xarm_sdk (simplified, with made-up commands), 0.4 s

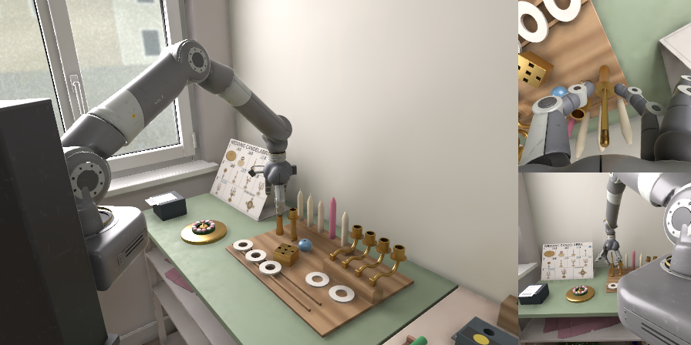R 633 -327 879, 0 0 -100, 97 22 0, 33, tips 0 -30 176, 30 121 160, 0 27 178, -30 124 157. Base. Camera -497 -482 1405, 93 18 -33, 18 -98 -5
arm.set_servo_cartesian([632.7, -326.9, 879.1, 179.9, 0.1, 102.9])
arm.set_gripper_position(185)
arm.move_thumb(0.0, -29.7, 175.7)
arm.move_index(30.3, 120.9, 160.4)
arm.move_middle(0.0, 26.7, 178.2)
arm.move_ring(-30.3, 124.1, 156.8)
base.move(0.0, 0.0, 0.0)

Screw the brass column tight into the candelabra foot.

arm.set_gripper_position(64)
arm.move_thumb(0.0, -8.6, 169.0)
arm.move_index(30.3, 115.6, 164.7)
arm.move_middle(0.0, -5.2, 165.5)
arm.move_ring(-30.3, 118.1, 161.8)
base.move(0.1, 0.0, 0.0)
